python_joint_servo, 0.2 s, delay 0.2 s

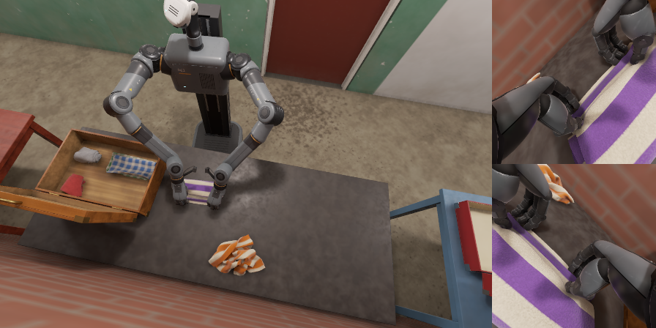R joints 92 35 -125 90 38 -34 109, 638 -30 779, 0 1 -100, 99 14 0, 17, tips 16 29 124, 25 63 125, 6 61 124, -14 61 121. L joints 84 51 -119 93 34 -25 89, 644 125 780, 0 0 -100, -96 29 0, 15, tips 15 -30 123, 25 -63 124, 6 -59 125, -13 -55 122. Torso joints 618. Base. Camera 930 286 1999, -39 -1 -92, -9 100 3
right.servo_j([1.606, 0.606, -2.174, 1.568, 0.670, -0.601, 1.904])
right.gripper.move(0.017)
right.move_thumb(0.016, 0.029, 0.124)
right.move_index(0.025, 0.063, 0.125)
right.move_middle(0.006, 0.061, 0.124)
right.move_ring(-0.014, 0.061, 0.121)
left.servo_j([1.468, 0.889, -2.069, 1.617, 0.602, -0.442, 1.554])
left.gripper.move(0.015)
left.move_thumb(0.015, -0.030, 0.123)
left.move_index(0.025, -0.063, 0.124)
left.move_middle(0.006, -0.059, 0.125)
left.move_ring(-0.013, -0.055, 0.122)
torso.move(0.618)
base.move(0.000, 0.000, 0.000)

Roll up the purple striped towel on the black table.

right.servo_j([1.598, 0.612, -2.174, 1.582, 0.660, -0.608, 1.911])
right.gripper.move(0.002)
right.move_thumb(0.017, 0.036, 0.124)
right.move_index(0.024, 0.053, 0.125)
right.move_middle(0.006, 0.054, 0.125)
right.move_ring(-0.014, 0.053, 0.121)
left.servo_j([1.450, 0.898, -2.060, 1.630, 0.576, -0.450, 1.566])
left.gripper.move(0.004)
left.move_thumb(0.017, -0.035, 0.124)
left.move_index(0.025, -0.057, 0.124)
left.move_middle(0.006, -0.051, 0.125)
left.move_ring(-0.012, -0.048, 0.121)
